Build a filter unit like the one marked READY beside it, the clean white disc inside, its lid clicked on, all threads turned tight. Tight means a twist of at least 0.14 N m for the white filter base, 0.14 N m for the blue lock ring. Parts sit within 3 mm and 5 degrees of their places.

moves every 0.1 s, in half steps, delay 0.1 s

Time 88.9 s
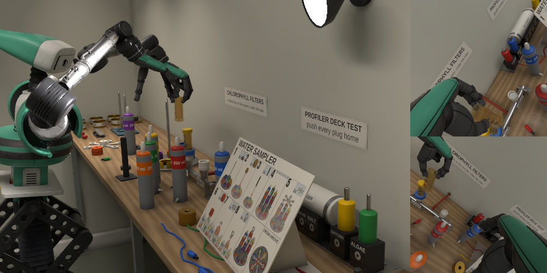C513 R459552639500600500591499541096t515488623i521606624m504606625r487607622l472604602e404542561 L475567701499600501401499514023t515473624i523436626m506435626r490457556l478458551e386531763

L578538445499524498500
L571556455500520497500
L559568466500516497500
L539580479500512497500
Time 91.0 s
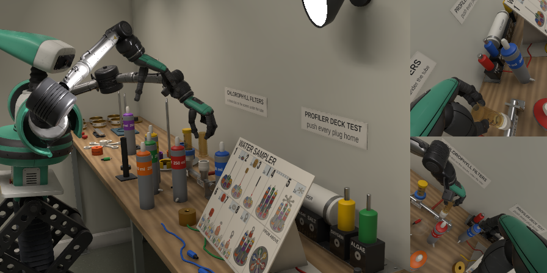C513 R459552639500600500591499541096t515488623i521606624m504606625r487607622l472604602e404542561 L493596685502600501406501535023t514474624i524437625m506435625r490457556l478458551e403551748

L499514498
L499520498
L498520501
L498516501499500498500
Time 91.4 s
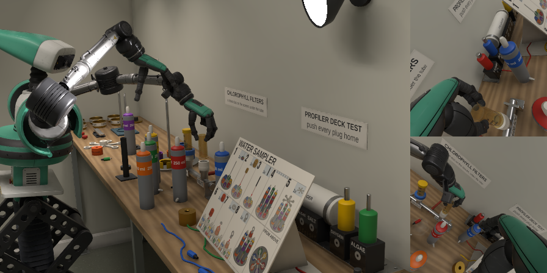C513 R459552639500600500591499541096t515488623i521606624m504606625r487607622l472604602e404542561 L493599685502600501406501535023t514474624i524437625m506435625r490457556l478458551e404552748

L500510500
L500506500
hold
Lt503482495i499507498
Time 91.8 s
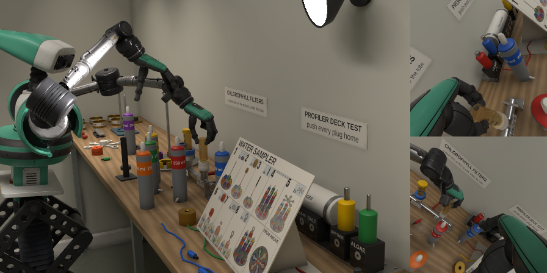C513 R459552640500600500591499541096t515488623i521606624m504606625r487607622l472604602e404542561 L493601685502600501406502535023t514474624i524437625m506435625r490457556l478458551e404553749

hold
Lt502487497i499506499m500506498
Lt500496499i500502499m500502499
Lt499501500i500500499m500499500
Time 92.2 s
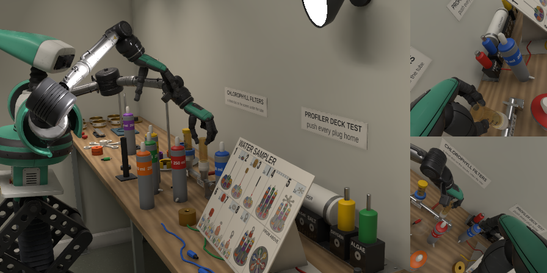C513 R459552640500600500591499541096t515488623i521606624m504606625r487607622l472604602e404542561 L493601685502600501406502535023t514474624i524436626m506435625r490457556l478458551e404554749

Lt499502500i500499500m500499500
Lt500502500i500498500m500498500
Lt500502500i500498500m500498500
Lt500505500i500493500m500494500r500501501l500501501
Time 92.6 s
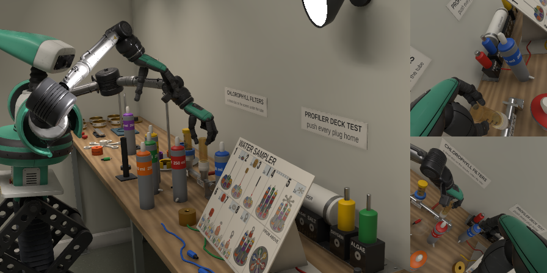C513 R459552639500600500591499541096t515488623i521606624m504606625r487607622l472604602e404542561 L493602685502600501406502535028t514476624i524434625m506433625r490457556l478458551e404554749

Lt501509500i500488500m500489500r500501502
Lt501514500i500484500m500485500r500502506l501502505
Lt501512500i500486500m500487500r500501504l501501504
L500498500l501501506
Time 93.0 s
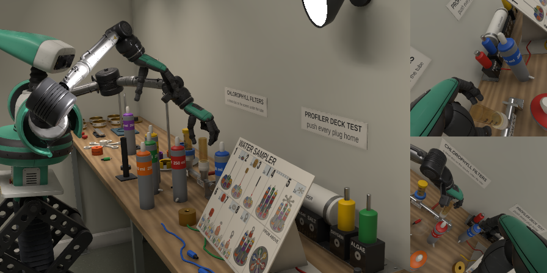C513 R459552639500600500591499541096t515488623i521606624m504606625r487607622l472604602e404542561 L493602685502600501406502535052t515487625i524420625m506420626r490459560l478460554e404554749

Lr500502503
Lr500502503l500501504
Lr500501503l500500502
Lr500500502l500500501
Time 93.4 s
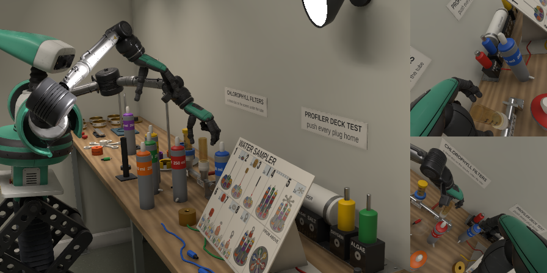C513 R459552639500600500591499541096t515488623i521606624m504606625r487607622l472604602e404542561 L493602685502600501406502535063t515492624i524414625m506415626r490461564l478461559e404554749

hold
L500498500r500499501
L500490500500496500500r500499501
L498480501500488500500r500499501
L497460502500476500500
L497440510498464501500
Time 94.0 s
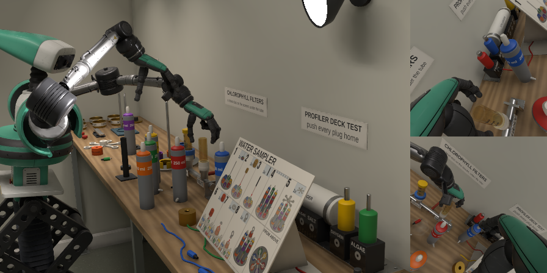C513 R459552640500600500591499541096t515488623i521606624m504606625r487607622l472604602e404542561 L493600685502600501405502532063t515492624i524414625m506415626r490460565l478461559e403552748

L495426528494452502500e484448494
L492422547491444501500e477448506
L488432572490442500500e471454525
L485446589489444498500e469464539
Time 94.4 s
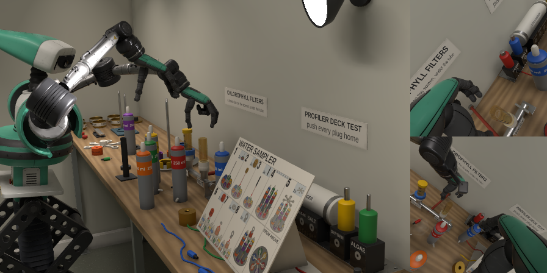C513 R459552639500600501591499541096t515488623i521606624m504606625r487607622l472604602e404542561 L492586691502600497400502499063t515492624i524414625m506415626r490460566l478461559e400543747

L483460600489446498500e466470546
L481470604492450499500e468478545
L482478606494452499500e467482543
L480486607494454499500e468488542
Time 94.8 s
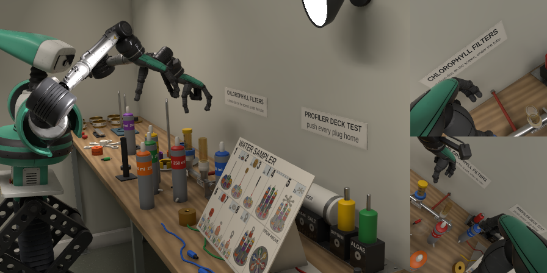C513 R459552640500600500591499541096t515488623i521606624m504606625r487607622l472604602e404542561 L488576711506599491409502460063t515492624i524414625m506414626r490460566l478461559e393536757

L480488607493456497500e467492543
L481494609496458498500e468500542
L481496609496462498500e469500539
L483498608496464498500e466502539
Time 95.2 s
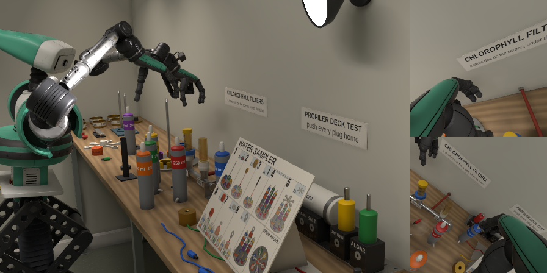C513 R459552639500600501591499541096t515488623i521606624m504606625r487607622l472604602e404542561 L484574734511599489427501432063t515492624i524414625m506414626r490460566l478461559e386534766

L482504606498466497500e469504536
L482506606498468497500e470506534
L480510607498470497500e471508532
L480512607498472497500e473512531
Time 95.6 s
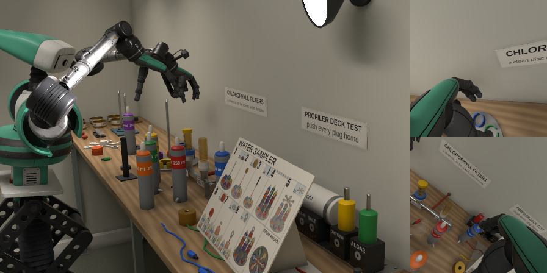C513 R459552639500600501591499541096t515488623i521606624m504606625r487607622l472604602e404542561 L481574757517598490446501416063t515492624i524414625m506414626r490460566l478461559e379535774

L482514606499476498500e475514530
L482520606499478498500e478516528
L482522603500478497500
L482526603500480497500
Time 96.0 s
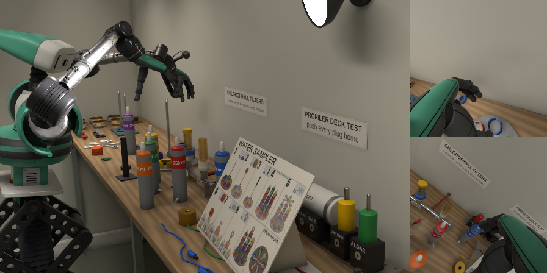C513 R459551640500600500591499541096t515488623i521606624m504606625r487607622l472604602e404542561 L477577780520598492463500407063t515492624i524414625m506414626r490460566l478461559e374538780

L482530603500482497500
L482532603500484497500e482520520
L483538600500486497500e487518516
L483540598500486497500
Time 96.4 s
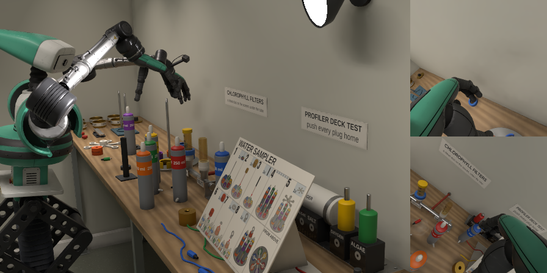C513 R459552640500600500591499541096t515488623i521606624m504606625r487607622l472604602e404542561 L473584802523597495476500403063t515492624i524414625m506414626r490460566l478461559e369543785

L484546595499488498500
L485552594499490498500
L486560591500492497500
L487566585502492499500
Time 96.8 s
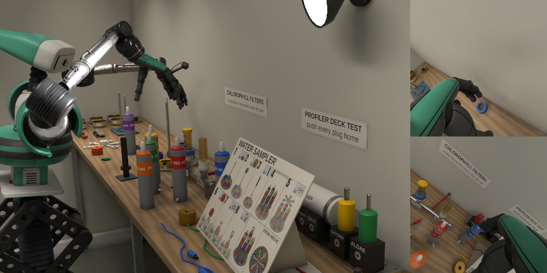C513 R459552639500600501591499541096t515488623i521606624m504606625r487607622l472604602e404542561 L470593823525597496485499401063t515492624i524414625m506414626r490460566l478461559e368549788

L487572578502494499500e508534504
L488578570502496499500e513532501
L490586559502496499500
L492594547
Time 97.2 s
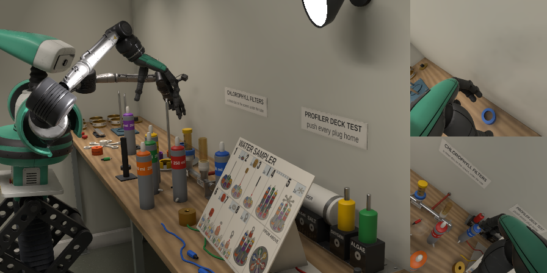C513 R459552640500600500591499541096t515488623i521606624m504606625r487607622l472604602e404542561 L467609840526597497489500401063t515492624i524414625m506414626r490460566l478461559e370557789

L495594535
L498590526
L498570514502498499500
L499546506
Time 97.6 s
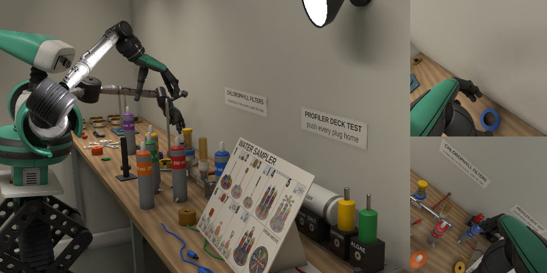C513 R459552640500600500591499541096t515488623i521606624m504606625r487607622l472604602e404542561 L465629849526597497490500401063t515492624i524414625m506414626r490460566l478461559e374567788

L500520503
hold
hold
L502508499
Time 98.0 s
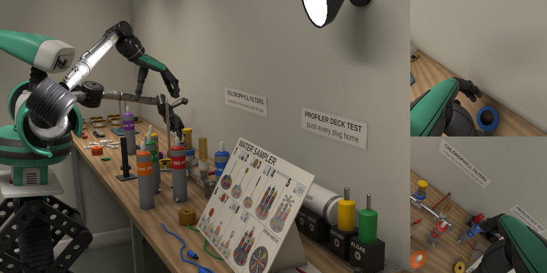C513 R459552640500600500591499541096t515488623i521606624m504606625r487607622l472604602e404542561 L465635850526596498491500400063t515492624i524414625m506414626r490460566l478461559e375571787

L506520501498500501500
L508532501
L506536501
L503530500
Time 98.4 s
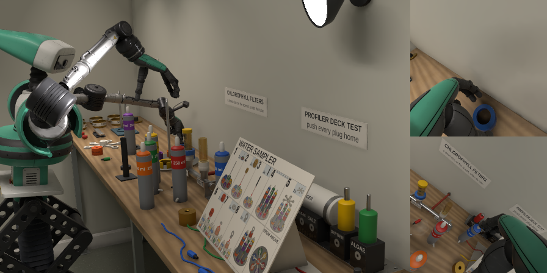C513 R459552640500600500591499541096t515488623i521606624m504606625r487607622l472604602e404542561 L466640850526597497491500400063t515492624i524414625m506414626r490460566l478461559e378574785

L500520500
L500508500
hold
hold
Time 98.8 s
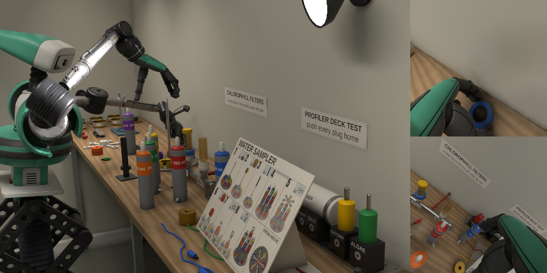C513 R459552640500600500591499541096t515488623i521606624m504606625r487607622l472604602e404542561 L467644850526597497491500400063t515492624i524414625m506414626r490460566l478461559e380577784

hold
L498502501t500495500i500505500m500505500
hold
Lt500495500i500505500m500505500
Lt500496500i500505500m500505500
Lt500496500i500505500m500505500
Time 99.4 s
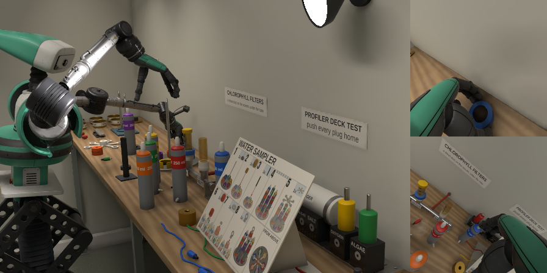C513 R459552640500600500591499541096t515488623i521606624m504606625r487607622l472604602e404542561 L466644850526597497491500400053t515488624i524419625m506420626r490460566l478461559e380577784

Lt500496500i500505500m500505500
L500500500t500496500i500505500m500506500
Lt500501500i500505500m500501500
Li500505500
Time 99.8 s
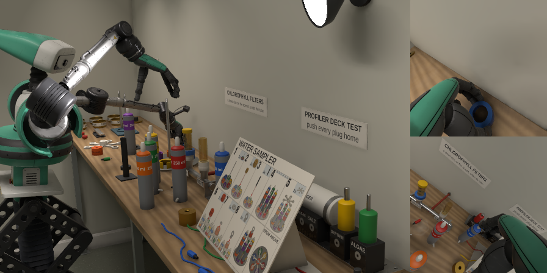C513 R459552640500600500591499541096t515488623i521606624m504606625r487607622l472604602e404542561 L467644850526597497491500400046t515485625i524425625m506425626r490460566l478461559e380577783

Lt500494500i499502500m500503499
Lt501484498i499504499m500508498r500500498l500500498
L500498500t502476496i499507498m500511497r500500497l501500497
L500488500t502477495i499509498m500511497
L500474500t501477495i499511498m500513496r500500497l501499497
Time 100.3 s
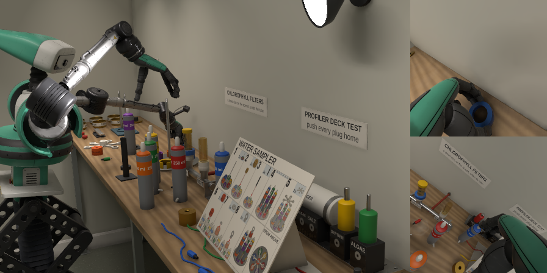C513 R459552640500600500591499541096t515488623i521606624m504606625r487607622l472604602e404542561 L467644850526597497491500400043t515484625i524427625m506425625r490460564l479461558e380577783

L500448500r500500497e491464511
L500424497l500500498
L500404493r500500497l500500498
L499394491
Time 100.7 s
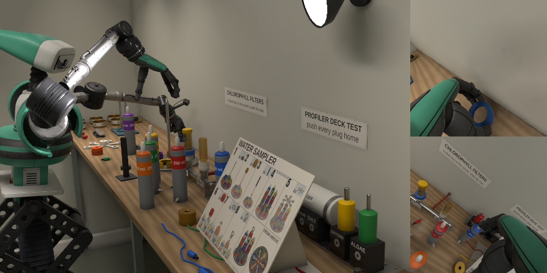C513 R459552640500600500591499541096t515488623i521606624m504606625r487607622l472604602e404542561 L467634850526597498491500400042t515483624i524427625m506425625r490460561l479460555e378571786

L500390486r500499497l500499498
L499390478498502501500
L498392472e482448503
L497394465r499499499l500499498e483444500
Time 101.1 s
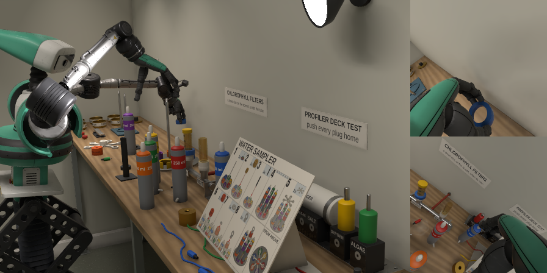C513 R459552640500600500591500541096t515488623i521606624m504606625r487607622l472604602e404542561 L467611847526597497491500400042t515483624i524427625m506425625r491459558l479459553e373560788

L496398456
L496402449
L496406439r500499499
L495416427
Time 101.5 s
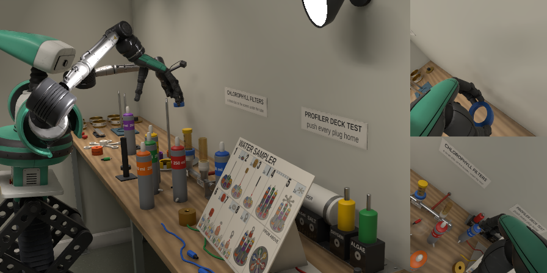C513 R459552640500600500591500541096t515488623i521606624m504606625r487607622l472604602e404542561 L466589838526597497490500400042t515483624i524427625m506425625r490458557l478458551e369549788

L494428416e483460493
L494438409e484462492
L495450406498502501500e489468491
L494464409e491474491
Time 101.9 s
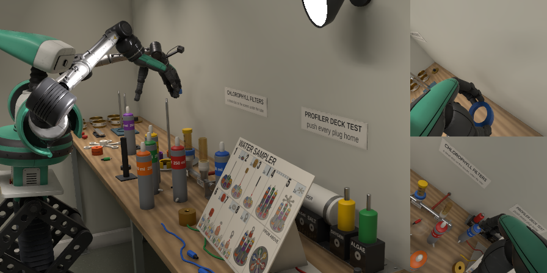C513 R459552640500600500591500541096t515488623i521606624m504606625r487607622l472604602e404542561 L465573821526597498491500400042t515483624i524427625m506425625r490458556l478458551e365541787

L495480427
L498490452
L501498477
L500500493
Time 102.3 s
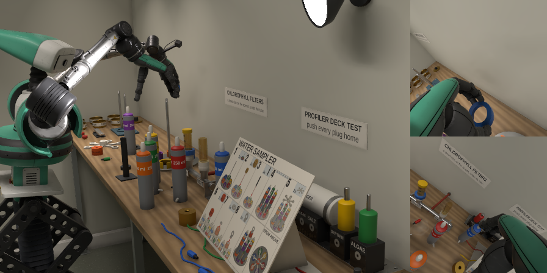C513 R459552639500600500591499541096t515488623i521606624m504606625r487607622l472604602e404542561 L464568806525597497490500401042t515483624i524427625m506425625r490458556l478458551e364537785

hold
hold
hold
B500496500
B500488500
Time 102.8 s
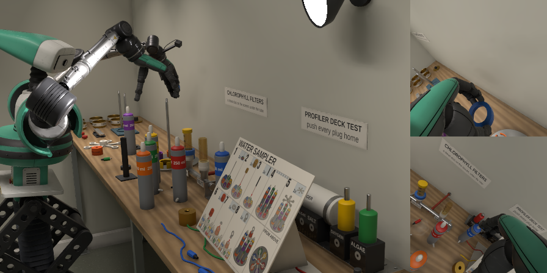C513 R459552640500600500591499541096t515488623i521606624m504606625r487607622l472604602e404542561 L464568805525597497490500401042t515483624i524427625m506425625r490458556l478458551e364537785

B500479500
B499470500
B499462500
B499456501
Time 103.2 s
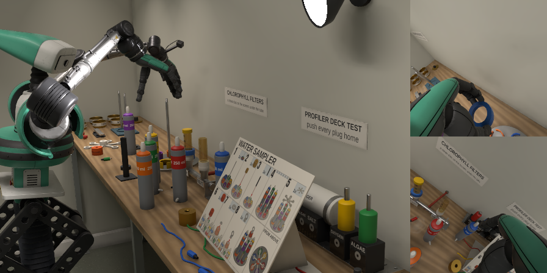C513 R462551633501600500591499541096t515488623i521606624m504606625r487607622l472604602e407542553 L466568798525597496490499401042t515483624i524427625m506425625r490458556l478458551e367537778

B500451501
B499447500
B499444500
B499442500
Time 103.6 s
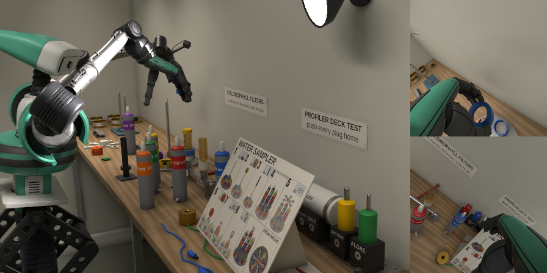C513 R471552614500600500591499541096t515488623i521606624m504606625r487607622l472604602e415542534 L475568779525597497490499401042t515483624i524427625m506425625r490458556l478458551e375537759

B499442501
B499443500
B499446500
B500450500
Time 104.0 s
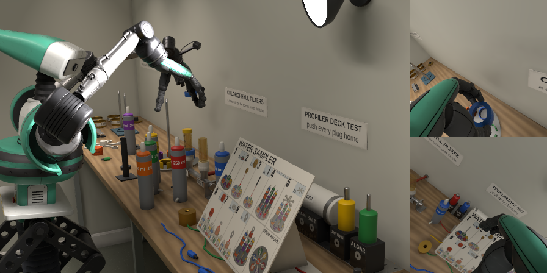C513 R481552590500600501591499541096t515488623i521606624m504606625r487607622l472604602e425542512 L485568756525597497490500401042t515483624i524427625m506425625r490458556l478458551e385537736

B500455501
B500461500
B499469500
B499477500
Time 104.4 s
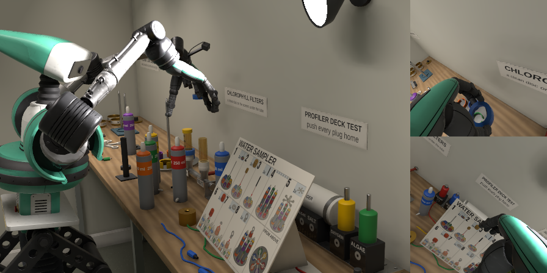C513 R489552572500600501591499541096t515488623i521606624m504606625r487607622l472604602e433542494 L493568738525597497490500400042t515483624i524427625m506425625r490458556l478458551e393537718

B500485500
hold
hold
hold
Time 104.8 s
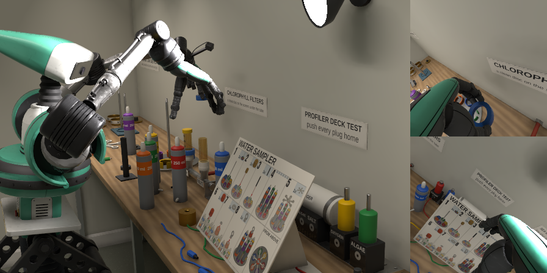C513 R492552566500600501591499541096t515488623i521606624m504606625r487607622l472604602e436542487 L495567731525597497490500401042t515483624i524427625m506425625r490458556l478458551e396537712

hold
hold
hold
hold
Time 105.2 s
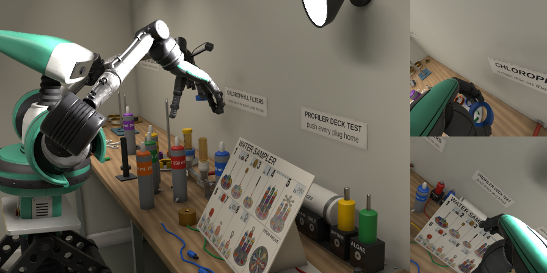C513 R491552567500600500591499541096t515488623i521606624m504606625r487607622l472604602e436542488 L495568732525597497490499401042t515483624i524427625m506425625r490458556l478458551e395537712

hold
hold
hold
L500500486500504500500
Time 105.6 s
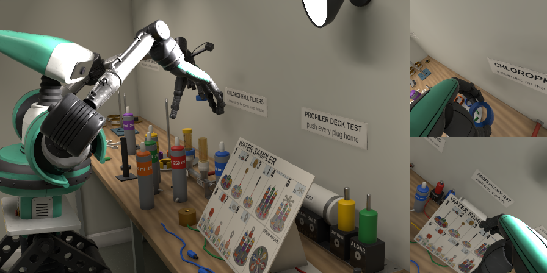C513 R492552567500600500591499541096t515488623i521606624m504606625r487607622l472604602e436542487 L495568732525597497490499401042t515483624i524427625m506425625r490458556l478458551e396537712

L500500468500510500500
L498500445500518500500
L497500423500524500500
L497504409500528500500
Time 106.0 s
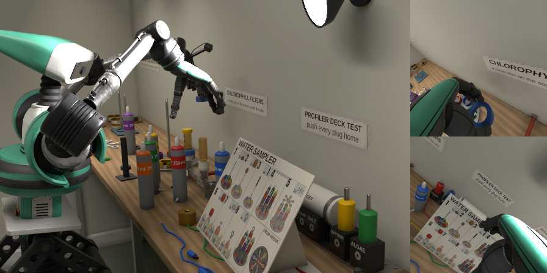C513 R492552567500600500591499541096t515488623i521606624m504606625r487607622l472604602e436542488 L495568725525597495483500401042t515483624i524427625m506425625r490458556l478458551e394537713

L498506404500532500500e493494500
L498510401500532500500e494494499
L500514402499532498500e499496498
L500524410499530498500e503502500
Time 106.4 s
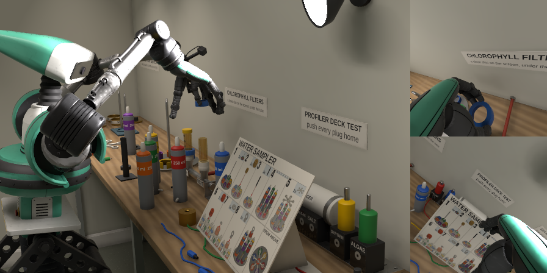C513 R491552567500600500591499541096t515488623i521606624m504606625r487607622l472604602e436542488 L495570705523597491462500408042t515483624i524427625m506425625r490458556l478458551e393536713

L499528422500528500500e506506501
L499526447498520501500e502508503
L498522470498514501500e503504500
L499512488e498502501
